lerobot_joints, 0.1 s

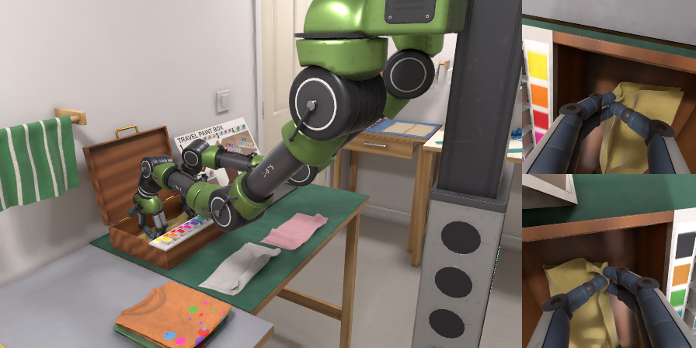R joints -14 39 59 -9 -68 -163, 712 -81 36, -16 0 -99, -99 4 16, 0, tips 0 -12 143, 12 0 145, -12 -1 145. L joints -13 39 59 -10 -69 -161, 711 95 36, -16 0 -99, 98 10 -16, 0, tips 0 10 142, 12 1 145, -12 0 146. Torso joints 585. Base. Camera -171 838 640, 52 -78 -34, -84 -55 -2
{"right_j1.pos": -13.6, "right_j2.pos": 39.1, "right_j3.pos": 58.8, "right_j4.pos": -9.3, "right_j5.pos": -68.0, "right_j6.pos": -162.8, "right_grip.pos": 0, "right_thumb_x.pos": 0.0, "right_thumb_y.pos": -12.1, "right_thumb_z.pos": 143.1, "right_index_x.pos": 11.5, "right_index_y.pos": 0.2, "right_index_z.pos": 145.2, "right_middle_x.pos": -11.5, "right_middle_y.pos": -0.7, "right_middle_z.pos": 144.8, "left_j1.pos": -12.5, "left_j2.pos": 38.8, "left_j3.pos": 59.4, "left_j4.pos": -10.5, "left_j5.pos": -69.0, "left_j6.pos": -160.9, "left_grip.pos": 0, "left_thumb_x.pos": 0.0, "left_thumb_y.pos": 9.6, "left_thumb_z.pos": 141.7, "left_index_x.pos": 11.5, "left_index_y.pos": 0.6, "left_index_z.pos": 145.0, "left_middle_x.pos": -11.5, "left_middle_y.pos": 0.1, "left_middle_z.pos": 145.7, "t1.pos": 585.4, "forward.pos": 0.0, "left.pos": 0.0, "turn_left.pos": 0.0}

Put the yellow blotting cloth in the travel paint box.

{"right_j1.pos": -13.6, "right_j2.pos": 38.8, "right_j3.pos": 58.2, "right_j4.pos": -9.0, "right_j5.pos": -67.9, "right_j6.pos": -162.8, "right_grip.pos": 0, "right_thumb_x.pos": 0.0, "right_thumb_y.pos": 11.2, "right_thumb_z.pos": 130.3, "right_index_x.pos": 11.5, "right_index_y.pos": -19.0, "right_index_z.pos": 133.6, "right_middle_x.pos": -11.5, "right_middle_y.pos": -19.3, "right_middle_z.pos": 133.9, "left_j1.pos": -12.6, "left_j2.pos": 38.7, "left_j3.pos": 58.3, "left_j4.pos": -10.5, "left_j5.pos": -68.9, "left_j6.pos": -160.8, "left_grip.pos": 0, "left_thumb_x.pos": 0.0, "left_thumb_y.pos": -10.8, "left_thumb_z.pos": 130.3, "left_index_x.pos": 11.5, "left_index_y.pos": 18.9, "left_index_z.pos": 133.4, "left_middle_x.pos": -11.5, "left_middle_y.pos": 19.4, "left_middle_z.pos": 133.3, "t1.pos": 585.4, "forward.pos": 0.0, "left.pos": -0.2, "turn_left.pos": 0.0}
